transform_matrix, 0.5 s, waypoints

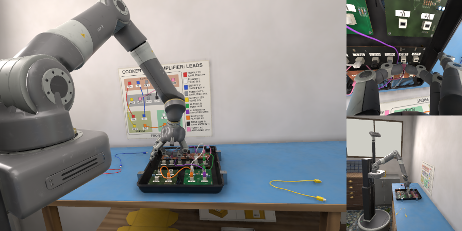R 618 42 67, 19 25 -95, -41 90 16, 4, tips 0 -15 158, 30 93 177, 0 12 160, -30 95 177. Base. Camera -128 -424 437, 85 50 -19, 49 -87 -8
matrix: -0.894 -0.407 0.189 0.618 -0.355 0.899 0.255 0.042 -0.274 0.161 -0.948 0.067; gripper: 0.004; thumb: 0.000 -0.015 0.158; index: 0.030 0.093 0.177; middle: 0.000 0.012 0.160; ring: -0.030 0.095 0.177
base: 0.000 0.000 0.000

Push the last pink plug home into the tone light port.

matrix: -0.893 -0.400 0.207 0.617 -0.360 0.909 0.209 0.044 -0.272 0.112 -0.956 0.065; gripper: 0.000; thumb: 0.000 -0.010 0.155; index: 0.030 0.094 0.177; middle: 0.000 0.003 0.155; ring: -0.030 0.094 0.176
base: 0.000 0.000 0.001
